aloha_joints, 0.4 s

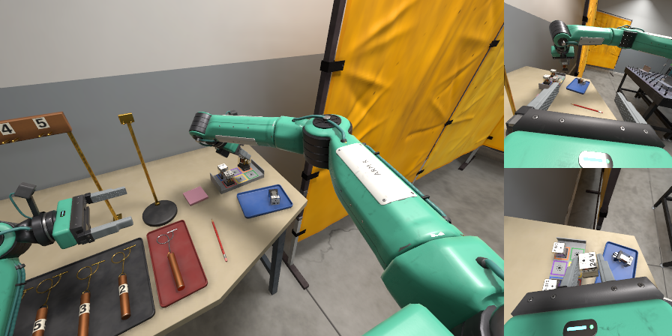R joints 92 19 -102 58 -120 102 103, 781 -292 160, 11 -67 -73, -92 -34 18, 35. L joints 29 21 -12 104 -79 71 -48, 592 91 231, 12 -99 -7, -99 -13 3, 110. Torso joints 603. Camera 136 -36 609, 73 -33 -59, -41 -91 0
[0.503, 0.375, -0.208, 1.812, -1.382, 1.241, -0.840, 1.00, 1.602, 0.338, -1.781, 1.021, -2.097, 1.784, 1.798, 0.31, 0.603]

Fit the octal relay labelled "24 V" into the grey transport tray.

[0.503, 0.375, -0.208, 1.812, -1.382, 1.242, -0.841, 1.00, 1.553, 0.178, -1.861, 0.786, -2.229, 1.789, 1.974, 0.22, 0.603]
